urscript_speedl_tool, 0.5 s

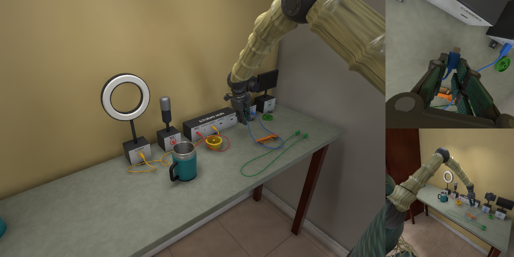R 234 537 989, 24 95 21, 73 -32 61, 18. Base. Camera 624, -2 51 86, 100 4 0

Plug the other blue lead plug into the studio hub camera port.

speedl(in_tool([0.058, 0.001, 0.061, -0.05, -0.05, 0.13]), a=5)
rq_move(254)
set_base([0.000, 0.000, 0.000])
